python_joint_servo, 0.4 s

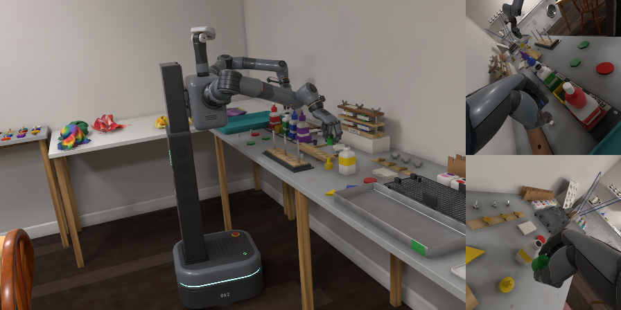R joints 78 114 -97 122 58 -68 100, 484 -535 143, 0 0 -100, 45 -89 0, 28, tips 17 24 123, 26 69 124, 6 68 125, -14 43 56. L joints 88 80 -91 87 142 -72 -81, 559 298 134, -1 0 -100, 7 100 0, 19, tips 16 -30 124, 25 -65 125, 6 -65 125, -13 -41 65. Torso joints 587. Base. Camera -245 -2224 669, 17 94 -29, 97 -21 -10
right.servo_j([1.370, 1.989, -1.685, 2.135, 1.007, -1.196, 1.746])
right.gripper.move(0.028)
right.move_thumb(0.017, 0.024, 0.123)
right.move_index(0.026, 0.069, 0.124)
right.move_middle(0.006, 0.068, 0.125)
right.move_ring(-0.014, 0.043, 0.056)
left.servo_j([1.530, 1.398, -1.585, 1.510, 2.483, -1.256, -1.422])
left.gripper.move(0.019)
left.move_thumb(0.016, -0.030, 0.124)
left.move_index(0.025, -0.065, 0.125)
left.move_middle(0.006, -0.065, 0.125)
left.move_ring(-0.013, -0.041, 0.065)
torso.move(0.587)
base.move(0.000, 0.000, 0.000)

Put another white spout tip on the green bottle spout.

right.servo_j([1.478, 1.850, -1.677, 2.246, 1.000, -1.288, 1.770])
right.gripper.move(0.013)
right.move_thumb(0.018, 0.040, 0.119)
right.move_index(0.026, 0.062, 0.122)
right.move_middle(0.006, 0.059, 0.122)
right.move_ring(-0.013, 0.042, 0.056)
left.servo_j([1.433, 1.252, -1.617, 1.384, 2.460, -1.040, -1.351])
left.gripper.move(0.021)
left.move_thumb(0.016, -0.028, 0.124)
left.move_index(0.025, -0.066, 0.125)
left.move_middle(0.006, -0.066, 0.125)
left.move_ring(-0.013, -0.041, 0.067)
